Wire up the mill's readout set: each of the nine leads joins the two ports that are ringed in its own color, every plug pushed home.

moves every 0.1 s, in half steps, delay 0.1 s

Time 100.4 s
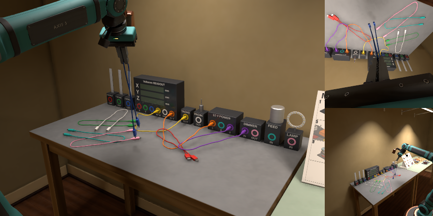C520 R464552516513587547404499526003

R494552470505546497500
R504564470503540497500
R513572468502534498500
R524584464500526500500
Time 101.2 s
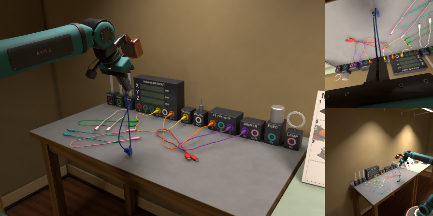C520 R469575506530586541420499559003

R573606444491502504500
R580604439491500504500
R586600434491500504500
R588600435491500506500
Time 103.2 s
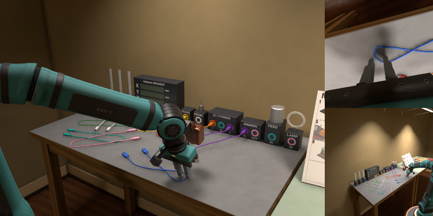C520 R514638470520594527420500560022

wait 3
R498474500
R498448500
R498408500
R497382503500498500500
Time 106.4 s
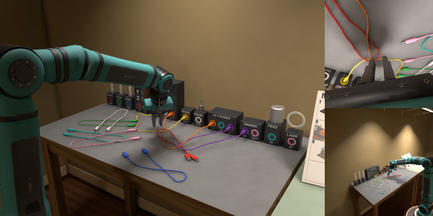C520 R490628553491594533403500476019

R493556521
R495548513
R497532505
R498518502
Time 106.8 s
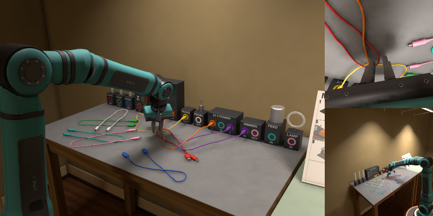C520 R489637556491594533403500476019

hold
hold
hold
R498498498500500500481
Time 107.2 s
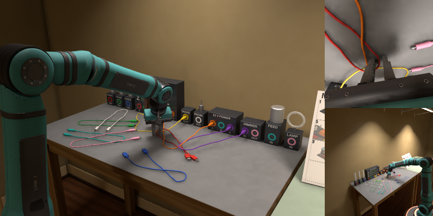C520 R489639557492594533403500476019

hold
hold
hold
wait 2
R498480498
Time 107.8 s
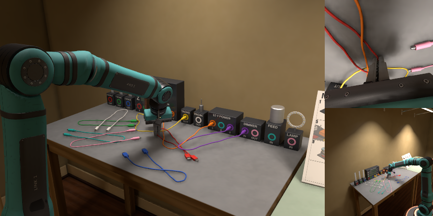C520 R489639557491594533403500476003

R498460498
R498432498
R501414496502502500500
R502400492502508500500
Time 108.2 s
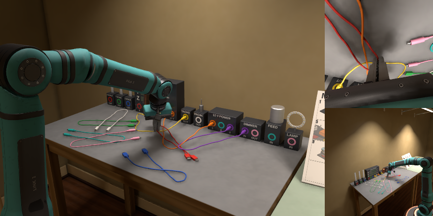C520 R489631556492594533403500476003

R503396486500514500500
R502394482500518500500
R500392480500520500500
R501394478500520500500
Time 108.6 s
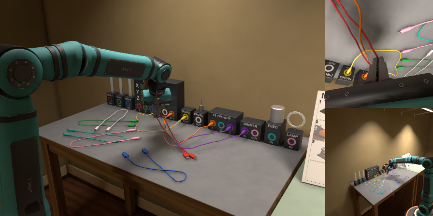C520 R489614554494594534401500485003

R503394476500522500500
R503394476500524500500
R503394474500524500500
R503394474500524498500
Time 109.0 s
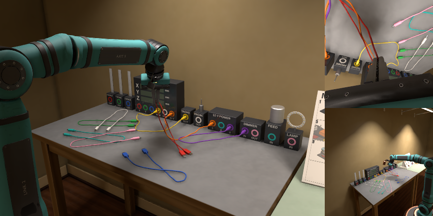C520 R490597551499594534400499498003

R502394474500526498500
R502396472500526500500
R502396474500526500500
R504396472500526500500
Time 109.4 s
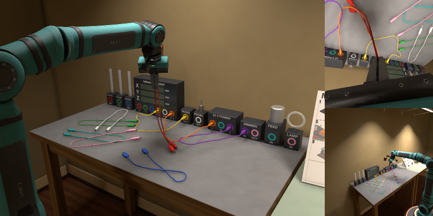C520 R490581547503594534401500511003

R502394472500526500500
R502394472500526500500
R502396474500524500500
R503408476500522500500
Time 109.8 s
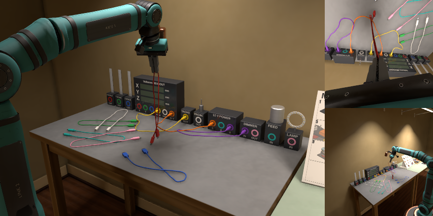C520 R491562542509594533404500527003

R502422480500520500500
R501442484500516500500
R500458490
R499476494
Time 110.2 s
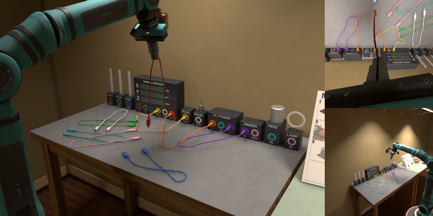C520 R491551539512594532407499537003

R499488496500502498500
hold
hold
R498496498500500500500
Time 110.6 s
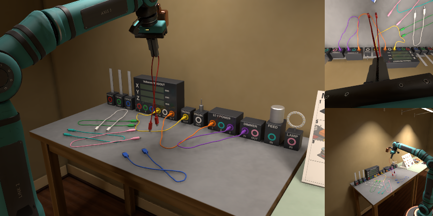C520 R491550539513594532407500537003

hold
hold
R498498498
hold
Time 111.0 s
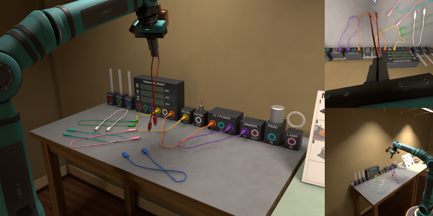C520 R491550539513594532407500537003

hold
hold
hold
hold
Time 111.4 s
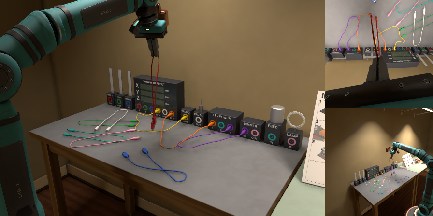C520 R491550539513594532407500537003

hold
hold
hold
hold
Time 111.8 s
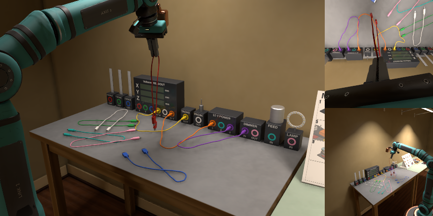C520 R491550539513594532407500537003

hold
hold
hold
hold
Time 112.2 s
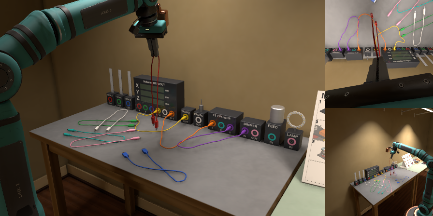C520 R491550539513594532407500537003

hold
hold
hold
hold
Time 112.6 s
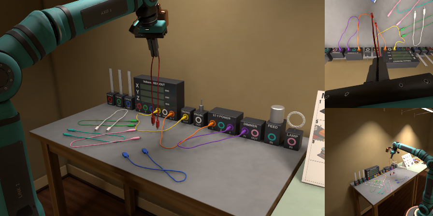C520 R491550539513594532407500537003

hold
hold
hold
hold
